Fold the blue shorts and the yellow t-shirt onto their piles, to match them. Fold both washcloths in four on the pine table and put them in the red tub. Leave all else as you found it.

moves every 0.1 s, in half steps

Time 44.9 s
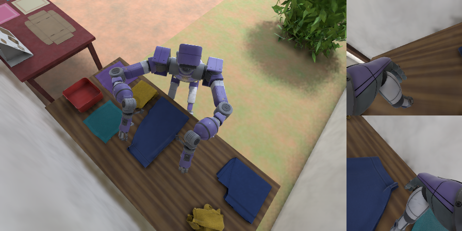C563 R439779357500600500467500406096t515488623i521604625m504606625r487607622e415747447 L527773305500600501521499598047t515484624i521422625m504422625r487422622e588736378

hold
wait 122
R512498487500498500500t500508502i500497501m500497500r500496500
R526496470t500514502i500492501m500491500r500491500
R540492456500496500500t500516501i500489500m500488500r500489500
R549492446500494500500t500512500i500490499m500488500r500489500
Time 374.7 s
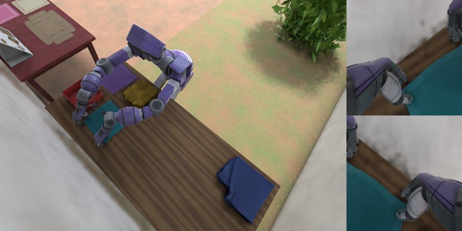C563 R356792380500600500439500421035t515522624i521572625m504572625r487573622e387752472 L395792347499600500571500571035t515479624i521428625m504428625r488428621e484748387

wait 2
R500502500 L500500500
R500504500 L500504500
R500506500 L500506500
R500508500 L500506500
R500508500 L500506500
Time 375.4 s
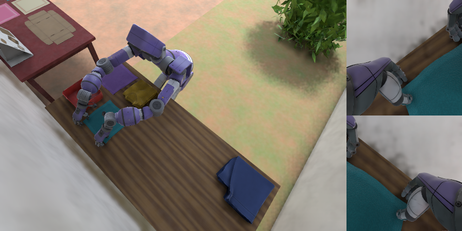C563 R356793380500600500439500421035t515522624i521572625m504572625r487573622e387753472 L395793347499600500571500571035t515479624i521428625m504428625r488428621e484748387

R500506500 L500506500
R500506500 L500506500
R500508500 L500508500
R500510500 L500508500
L500508500
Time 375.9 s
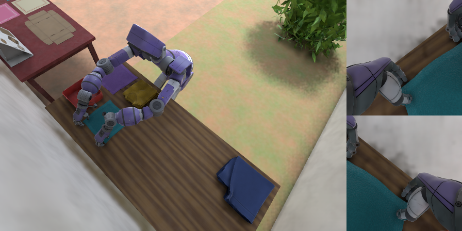C563 R356794380500600500439500421035t514522624i521572625m504572625r487573622e387753472 L395794347499600500571500571035t515478624i521428625m504428625r488428621e484749387

Rt501499500
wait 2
Rt501504500i500495500m500495500r500495500 Lt500496500i500505500m500505500r500505500
hold
R500510500i500495500m500495500r500495500 L502508501i500506500m500505500r500505500
R499510502t500504500i500495500m500495500r500495500 Lt500496500i500506500m500505500r500505500
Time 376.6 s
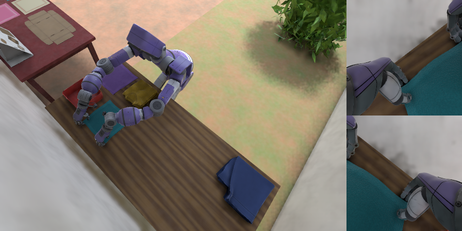C563 R356794380500600500439500421028t514524624i521567625m504567625r487567622e387753472 L395794348499600500571500571027t515476624i521434626m504433625r488433621e485749387

Rt501504500i500495500m500495500r500495500 Lt501496500i500506500m500505500r500505500
R500510500t501504500i500495500m500495500r500495500 L501508498t500496500i500506500m500505500r500505500
R500510500t500505500i500495500m500495500r500495500 L502510501t500495500i500506500m500505500r500505500
R499510502i500495500m500495500r500495500 Lt500495500i500506500m500505500r500505500
R499510502t501506500i500495500m500495500r500495500 L502510499t501494500i500506500m500505500r500505500
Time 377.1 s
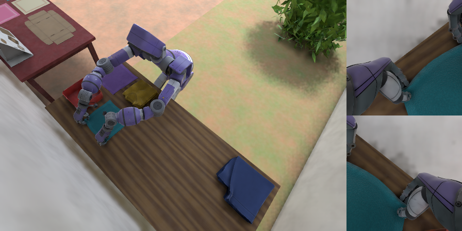C563 R357794381500600500439500421017t514527625i521559626m504559625r487559622e387754473 L396794348499600500571500571016t514473625i521443626m504441625r488441622e485749387

Rt501506500i500494500m500495500r500495500 Lt501494500i500506500m500505500r500505500
R500510500t500506500i500494500m500495500r500494500 L501510498t500493500i500507500m500505500r500505500
Rt500502500i500494500m500495500r500494500 L500510500t500493500i500507499m500506500r500505500
R499510502i500494500m500495500r500494500 L502510501t500498499i500507498m500506499r500505500
Ri500493499m500495500r500494500 Lm500506499r500505500
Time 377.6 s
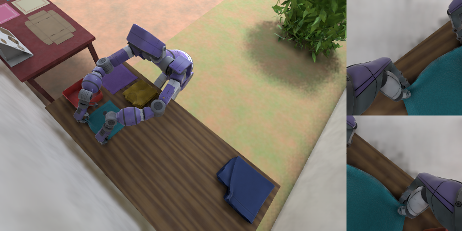C563 R357794381500600500439500421006t514530625i521552626m504551626r487551622e386754474 L396794349499600500571500571004t514469625i521450626m504449625r488448622e486749386

R499510502m500495500 Lt501495499i500503499m500501500r500506500
Rt502515496i499492497m500497498 L502508499t502483496i499508497m500502499r500504500
R499510502t503527490i498487494m501495496 L502508501t503470489i498515493m501505496
Rt505536484i497481490m501492494 Lt505463484i497521490m501508495
L501510498m501509495
Lt505465484
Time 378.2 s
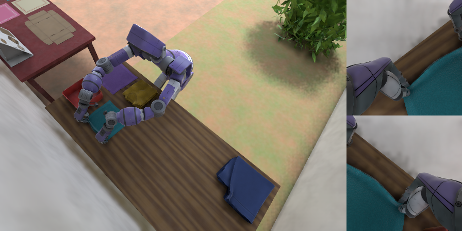C563 R357794382500600500439500421000t515535624i522549625m505548624r487547622e386754474 L396794349499600500570500571000t514465625i521451625m505449625r488453622e487749386

Li498521490m500510495
Rt504533485i497480490 Lt505465483
Lm500511494
Li497521489
R498504499m500491496 L501504498501498498500
R499494502t505533485 L502494501
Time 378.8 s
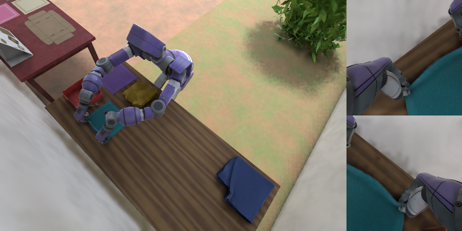C563 R357794382500600500439500421000t514535624i521549625m503548624r487547622e386754474 L397794349500600500570500572000t515464624i522450625m503450625r488453622e487749386

R503480505i497479489m501490495 L503482505
R508464509498500499500t505534484 L508468509498500499500
R511458512 L511460512
R513462514 L511462514
R514464517 L514466517
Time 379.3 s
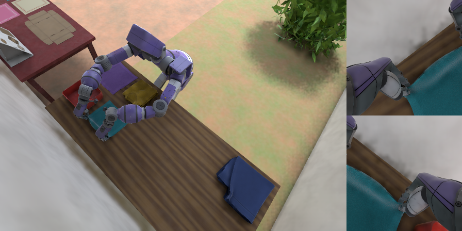C563 R360785385500600500439500421000t515536624i522549625m502547624r487547622e383751478 L399785352500600499570500572000t515464624i522450626m503450625r488453622e489746385

R517466520498500501500 L517466520500500500500
R520468525 L520466523498500501500
R521470527498500501500 L522470525498500501500e530482490
R523474528 L523476528498500501500
R525482528499500502500 L524480530499500502500
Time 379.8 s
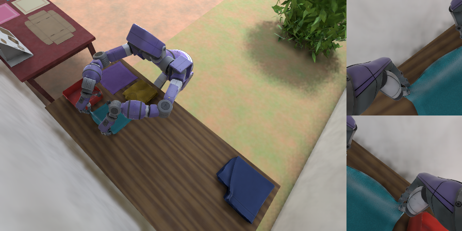C563 R365777392498600497439496421000t515536624i522549625m502547624r487547622e379750485 L405777358498600497570503572000t515464624i522450626m503450625r488453622e497741382

R527488529498500501500e485496529 L526486531499500502500
R526490531498500501500 L526488531498500501500
R526492533 L528492533498500501500
R528494533498500501500 L528494533499500502500
R530498534 L528498531499500502500
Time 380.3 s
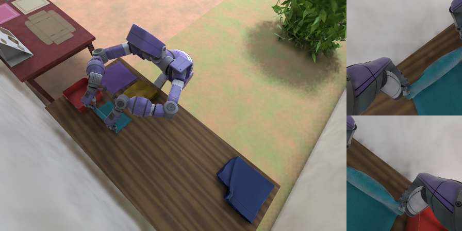C563 R373774400496600494439493421000t515536624i522549625m502547624r487547622e376750493 L412775367496600495569506572000t515464624i522450626m503450625r488453622e505741380

R528504533499498502500 L526504531498502501500e526498495
R526510531498498501500 L528510533498500501500e526502495
R526516531498500501500 L528516531499500502500e528504496
R526520531 L526522531499500502500
R525522528499500502500 L525524528498500501500
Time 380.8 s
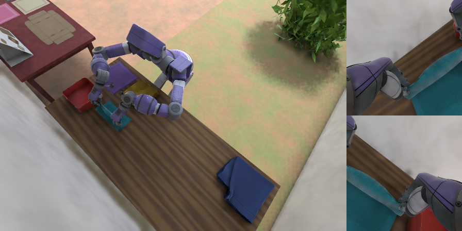C563 R380778409494600492439490421000t515536624i522549625m502547624r487547622e373753500 L419778376494600493569510571000t515464624i522450626m503450625r488453622e512742379

R523526528498500501500 L523526528498500501500
R521528527498500501500 L521526527499500502500
R522530525498500501500 L522528525499500502500
R520532523498500501500 L520532523498500501500
R518534522498500501500e498512520 L518534522498500501500
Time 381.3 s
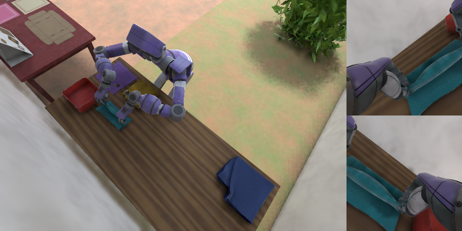C563 R386786416492599489440487421000t515536624i522549625m502547624r487547622e373758507 L425786383492599491569512571000t515464624i522450626m503450625r488453622e517747378

R517534522498500501500 L517534522497500503500
R516528517498500501500 L515530519
R511524512499500502500 L511524514
R506516508 L507514506500502500500
hold
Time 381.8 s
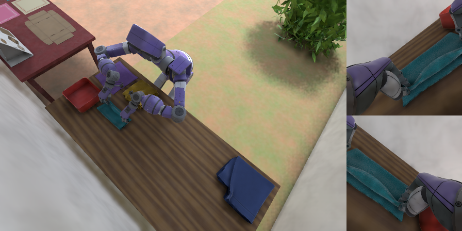C563 R389792419491599488440485422000t515536624i522549625m502547624r487547622e373761511 L428792386490599489569515570000t515464624i522450626m503450625r488453622e520751378

L500502500500500500500
hold
L500502500
hold
hold
L500502500
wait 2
R500500500t504533485i496479489 L502502501t504467484i496521489
Rt503523491i498488494m502497498r500504500 L502500501t502477490i497512494m501503497r499494501
R501498502t501503498i499506499m501512500r498514501 L503498503t501497498i499492501m501490500r499487501
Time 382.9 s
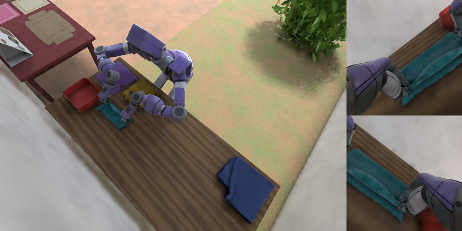C563 R389792419491599488440485422000t516536624i523550626m503548625r487549622e373761511 L428792386490599489569515571000t514463624i520448626m504449625r487450622e520751378

R503498503t500489501i499517501m500518501r499519501 L503498503501500498500t500511500i500483500m501482501r500476502
R503498503502500499500t499486500i498515499m501521501r500518500 L503498503t501515501i501483500m500485500r500484499
R503498503t500485501i498517499m501515500 L501496502502500499500t500516501i501484499m500486500r501490499e500490500
R502496501502500499500t500494500i499508499m501507500r501506499 L501496502t500507501i500493500m500494500r501497498
R503496503502500499500i500504500m500501500 L503498503502500499500t500501500i500499500m500498501
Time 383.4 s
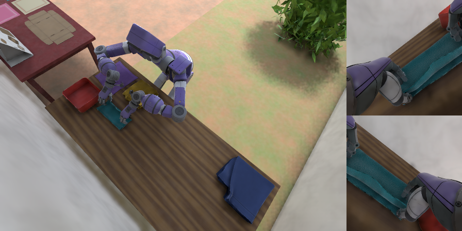C563 R390791420492599490440487421033t515523624i520571625m504571625r487570622e373760511 L429792387491599491569513571034t515478625i521428626m504429625r488431622e520750378

L503498503m500501500
R501498502501500498500t500501500i500499501 L501496502502500499500m500501500
R501498502502500499500 L501498502
R502498501
L502500501
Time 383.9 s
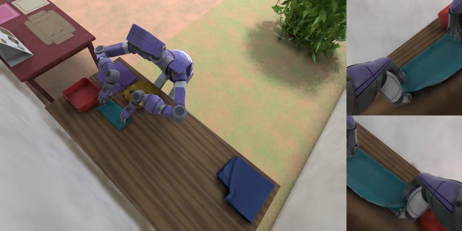C563 R390791421493599491440489421031t515524624i521570626m504570625r487571622e373760510 L430791388492599492570511571031t515476624i521430626m504430625r488430621e521749378

hold
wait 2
R505502506501500498500 L505502504501500498500
R509504513503500497500 L510502509503500497500
R511504518506500495500 L515502513506500495500
R517502522506500493500 L518502516506502495500
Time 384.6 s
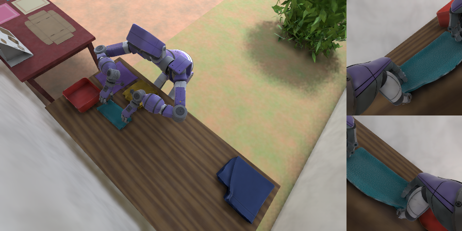C563 R392792423495600493439492421031t515524624i521570626m504570625r487571622e373760511 L432791390494600494570508571031t515476624i521430626m504430625r488430621e521749378

R518500524506500495500 L520502518504502495500
R518500524506500495500 L520500518504500495500
R514496517505498497500 L514496515504500495500
R508492507503494497500 L510492507503502497500
R506484502503492497500 L507484504503504497500
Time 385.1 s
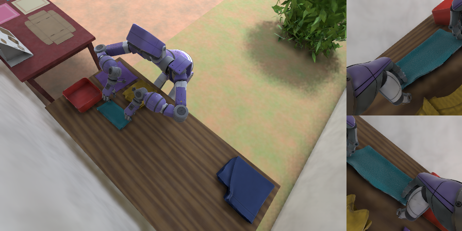C563 R396791428499600497441497420031t515524624i521570626m504570625r487571622e372759513 L437791394498600498571503570031t515476624i521430626m504430625r488430621e523749378

R504478501502492499500 L508476502502504499500
R504470499502492499500 L508468500502504499500
R502464499502492499500e495476494 L506466500503504497500e506476500
R503468497502492499500e497476495 L504470499e505476497
R502478499 L502478499501502498500
